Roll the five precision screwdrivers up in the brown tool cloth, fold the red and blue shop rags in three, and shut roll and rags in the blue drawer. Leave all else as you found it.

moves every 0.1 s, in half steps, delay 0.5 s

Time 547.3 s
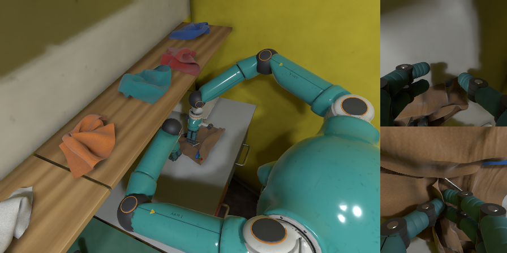C545 R487704429487599495464491407000t500493647i512506648m488506648e561613440 L459694402479593530424465555033t500526646i512476647m488475647e453639312

R502500502
hold
R500502502e498494498
R499502504
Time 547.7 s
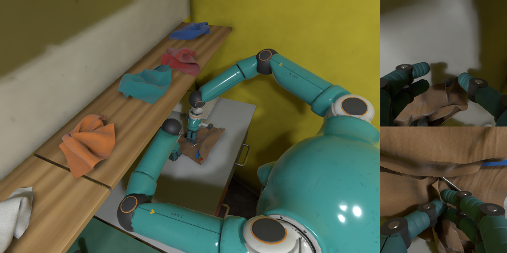C545 R487704429487599495464491407000t500494646i512505648m488505648e561613440 L459694402479593530424465555033t500526646i512476647m488475647e453639312

hold
R502502502
hold
hold
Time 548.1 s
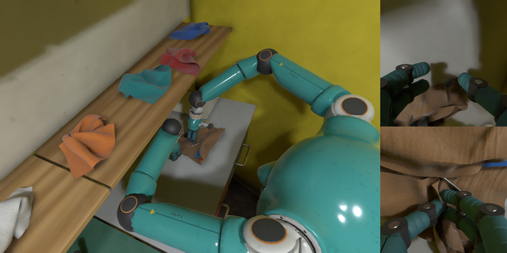C545 R487704430487599495464491407000t500494646i512505648m488504648e561613440 L459694402479593530424465555033t500526646i512476647m488475647e453639312

hold
R502490502
R501478504
R501472504
